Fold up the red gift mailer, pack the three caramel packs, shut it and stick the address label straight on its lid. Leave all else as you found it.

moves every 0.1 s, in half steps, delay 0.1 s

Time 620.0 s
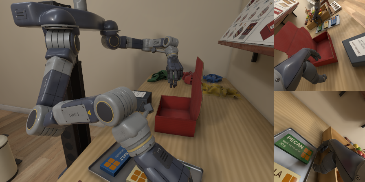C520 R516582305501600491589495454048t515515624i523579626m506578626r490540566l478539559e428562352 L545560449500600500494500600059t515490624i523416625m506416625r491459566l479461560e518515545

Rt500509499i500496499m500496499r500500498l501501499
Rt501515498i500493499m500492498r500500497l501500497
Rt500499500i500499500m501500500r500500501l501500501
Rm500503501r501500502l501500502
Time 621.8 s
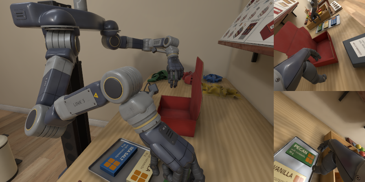C520 R520573315500600499589500454059t515510624i523583626m506584626r490540567l479540560e432559348 L545560448500600500494500600059t515490624i523416625m506416625r491459566l479461560e518515545

R520494539500498500500
hold
hold
hold
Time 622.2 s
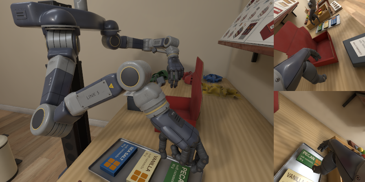C520 R525572324500600499589500454059t515510624i523583626m506584626r490540566l479540560e435559349 L546560448500600500494500600059t515490624i523416625m506416625r491459566l479461560e518515545

R497534502502498499500
R496566505
R498566504500498500500
R498550501
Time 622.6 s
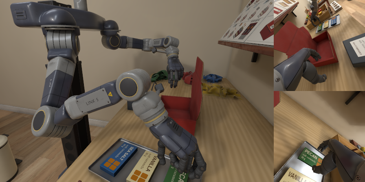C520 R524579324500600501589500455059t515510624i523583626m506584626r490540566l479540560e433562352 L545560448500600500494500600059t515490624i523416625m506416625r491459566l479461560e518515545

R498538501
R497526502
R498514501
R498506501
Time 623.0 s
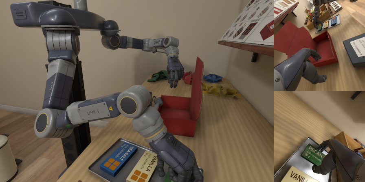C520 R524588324500600500590500456059t515510624i523583626m506584626r490540566l479540560e432566356 L545560448500600500494500600059t515490624i523416625m506416625r491459566l479461560e518515545

R498502501
hold
hold
Rt500506500i500495500m500495500
hold
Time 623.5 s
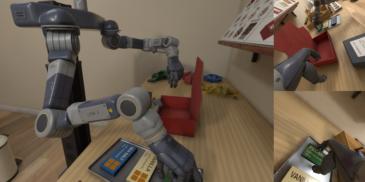C520 R524589324500600500590500456059t515510624i523583626m506584625r490540566l479540560e431566357 L545560448500600500494500600059t515490624i523416625m506416625r491459566l479461560e518515545

Rm500495500
Rt500500501i500500499m500499500
Rt500507500i500497500m500497500r500500499l500500499
Rt501514499i500494500m500494499r500500497l500500497
Rt501519497i499491499m500491498
Rt501517497r500500497
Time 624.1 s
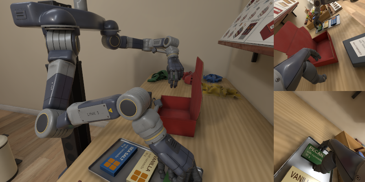C520 R524589324500600500590500456051t515514625i524580626m506580626r490540565l479540558e431566357 L545560448500600500494500600059t515490624i523416625m506416625r491459566l479461560e518515545

Rt501518497i499490499m500490498r500500497l501500498
Rl501501498
Rr500500497l501501498
Rr500500497l500500498
hold
Rr500501497l500500498
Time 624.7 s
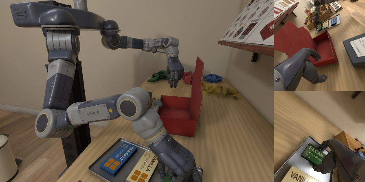C520 R524589324500600500590500456050t515515625i524580625m506579625r490540559l479540554e431566357 L545560448500600500494500600059t515490624i523416625m506416625r491459566l479461560e518515545

hold
R498492501
R498482501r500501498l500501498
R498448501e507478473
R499402503e517460453
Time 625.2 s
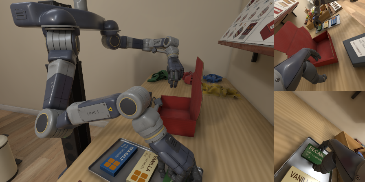C520 R524587324500600500590500456050t515515625i524580625m506579625r490541557l478541553e432566356 L545560448500600500494500600059t515490624i523416625m506416625r491459566l479461560e518515545

R501386530500496500500r499502499l500501499e527458454
R507406572500492500500e531470473
R512438604500490500500e532486491
R514468624500488500500e534498506
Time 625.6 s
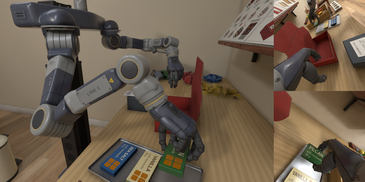C520 R525567331500600500591500458050t515515625i524580626m506579625r490543556l478542551e436558348 L545560448500600501494500600059t515490624i523416625m506416625r491459566l479461560e518515545

R512486632501486502500e538504513
R513490634503486501500e541504515
R515492633502486499500e550500515
R517494633500488500500e558494517
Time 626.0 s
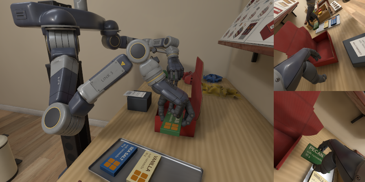C520 R528562360500600500595500468050t515515625i524580626m506579625r489543556l478542551e444558350 L545560448500600500494500600059t515490624i523416625m506416625r491459566l479461560e518515545

R523498630500490500500e569490523
R531502628e576488532
R535508628e581486541
R538510626500498500500e582482549
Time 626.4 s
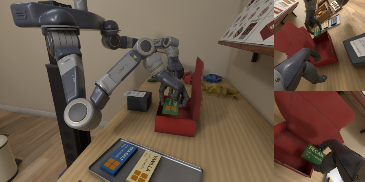C520 R534562389500600500597500474050t515515625i524580626m506579625r489543556l478542551e459557356 L545560448500600500494500600059t515490624i523416625m506416625r491459566l479461560e518515545

R529508597e562486543
R512502544
hold
hold
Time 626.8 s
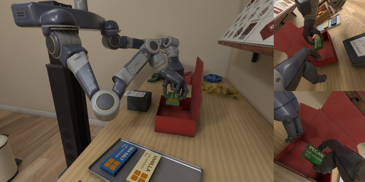C520 R540563409500600499597500475050t515515625i524580626m506579625r489543556l478542551e472554364 L546560448500600500494500600059t515490624i523416625m506416625r491459566l479461560e518515545

R496498498502500499500
R500520500
R503558501
R503584498
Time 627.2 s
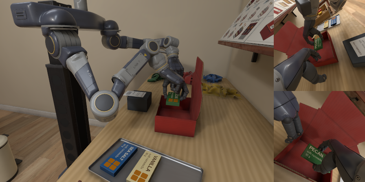C520 R540565409500600500597500475050t515515625i524580626m506579625r489543556l478542551e471555364 L545560448500600500494500600059t515490624i523416625m506416625r491459566l479461560e518515545

R505590497e456536505
R502576499e465526504 L497498499
R499552498
R499532498
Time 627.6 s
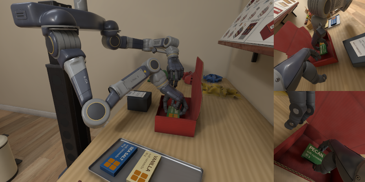C520 R541584409500600500597500475050t515515625i524580626m506579625r489543556l478542551e462563366 L545560448500600500494500600059t515490624i523416625m506416625r491459566l479461560e518515545

R498518501
R498508501
hold
R497500499
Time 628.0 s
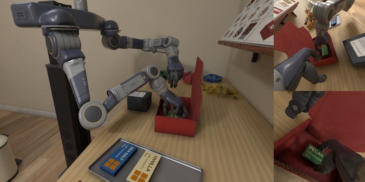C520 R542589409500600500597500475050t515515625i524580626m506579625r489543556l478542551e459565367 L545560448500600500494500600059t515490624i523416625m506416625r491459566l479461560e518515545

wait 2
Rt501509499i500495500m500495499
R497498499t500499500i500499500m500499500
R497494499t500498500i500502500m500502500
R497492499t500498500i500503500m500503500
R498486501t500497500i500504500m500504500
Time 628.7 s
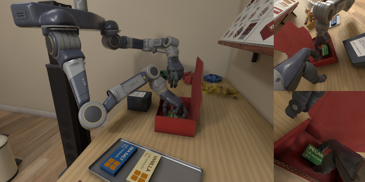C520 R541589409500600500597500475053t515512625i524580626m506580626r489543556l478542551e459565367 L545560448500600500494500600059t515490624i523416625m506416625r491459566l479461560e518515545

R498474501i500503500
R499448498r500499501l500499501
R499424498r500499502l501497503
R498414501r500498506l501497504e546458487
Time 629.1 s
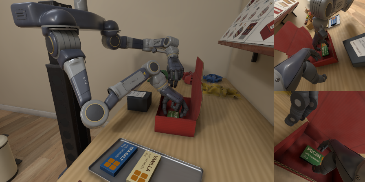C520 R541582409500600500597500475059t515510625i524584626m506584625r490543556l478542551e462563366 L545560448500600500494500600059t515490624i523416625m506416625r491459566l479461560e518515545

R494418494r500499504l500500504e539458484
R480440449r501498505l501500503e497482471
R462464407r501498504e452504456
R453476384l501500502e430510455
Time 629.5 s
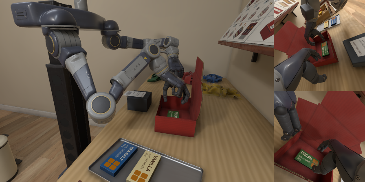C520 R540566404500600500597500475060t515509625i524584626m506584625r490541561l478540555e468556362 L546560448500600500494500600059t515490624i523416625m506416625r491459566l479461560e518515545

R452480382r500500502l500500502e426510460
R450488386500504500500e425512470
R447498390500508500500r499501501l500500502e422516481
R444508392498510501500r499501501
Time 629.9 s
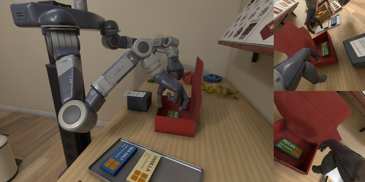C520 R529562378501600501597500474060t515509625i524584626m506584625r491539564l479540558e451559353 L545560448500600500494500600059t515490624i523416625m506416625r491459566l479461560e518515545

R440518394499512503500r500501501
R437526396501516502500l500499501
R437530396500518500500e428524523
R438532397498518501500e435520524
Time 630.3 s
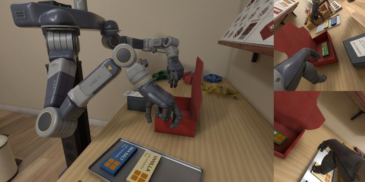C520 R517565354500600501594500465060t515509625i524584626m506584625r490540566l478540559e433564355 L545560448500600500494500600059t515490624i523416625m506416625r491459566l479461560e518515545

R441530407498516501500e451516524
R463518445498510501500e473508513
R488504484
hold
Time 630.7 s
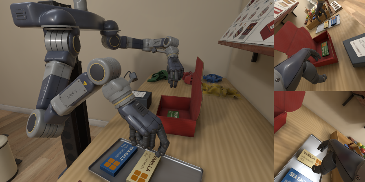C520 R505572335500600501589500455060t515509625i524584626m506584625r490540566l478539560e422568359 L545560448500600500494500600059t515490624i523416625m506416625r491459566l479461560e518515545

R499498503500500500500
hold
R498504501
R501532502499502498500
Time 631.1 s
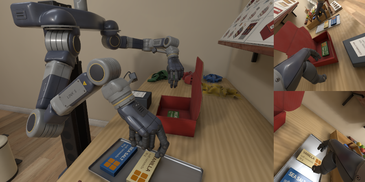C520 R505572335500600501589500454060t515509625i524584626m506584625r490540566l478539560e422568359 L545560448500600500494500600059t515490624i523416625m506416625r491459566l479461560e518515545

R501560502499504498500
R498564501
R498552501
R498536501
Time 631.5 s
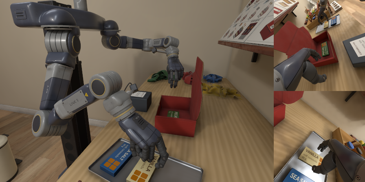C520 R506582335501600500588500453060t515509625i524584626m506584625r490540566l478539560e420573368 L545560448500600500494500600059t515490624i523416625m506416625r491459566l479461560e518515545

R498524501
R498514501
R498508501
hold
